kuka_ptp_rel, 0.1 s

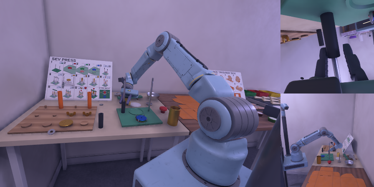R joints 19 56 18 85 -7 101 4, 543 38 79, -53 65 -55, -77 -63 0, 28. Torso joints 450. Base. Camera -34 405 351, 72 -62 -30, -62 -77 10

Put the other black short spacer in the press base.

PTP_REL {A1 0.26, A2 0.16, A3 0.11, A4 -1.44, A5 -1.08, A6 1.72, A7 -0.30}
